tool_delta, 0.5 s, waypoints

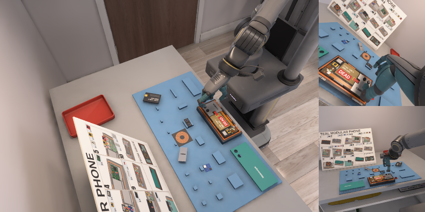R 146 592 431, 5 99 -11, -92 1 -39, 34, tips 13 7 93, 12 71 94, 6 37 62. Base. Camera 1490, -3 81 59, 100 4 0

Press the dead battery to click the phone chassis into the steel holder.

R488489516502500493500t499500500m500500500 B500499500
